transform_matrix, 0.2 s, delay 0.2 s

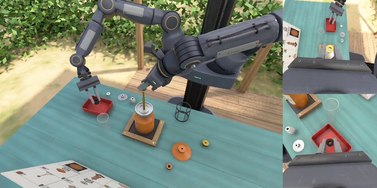R 575 -334 64, 24 60 -77, 93 -38 0, 24. L 532 -46 291, 11 -63 -77, -98 -17 0, 25. Base. Camera 894 230 710, -55 -43 -72, -59 81 -4
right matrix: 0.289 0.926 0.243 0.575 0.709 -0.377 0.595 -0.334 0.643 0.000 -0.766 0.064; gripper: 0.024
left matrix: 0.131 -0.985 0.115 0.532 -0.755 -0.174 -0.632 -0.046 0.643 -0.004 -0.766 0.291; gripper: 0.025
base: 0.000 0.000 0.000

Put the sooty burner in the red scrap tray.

right matrix: 0.289 0.926 0.243 0.585 0.710 -0.377 0.595 -0.330 0.643 0.000 -0.766 0.049; gripper: 0.020
left matrix: 0.133 -0.985 0.114 0.532 -0.754 -0.175 -0.633 -0.045 0.643 -0.002 -0.766 0.243; gripper: 0.020
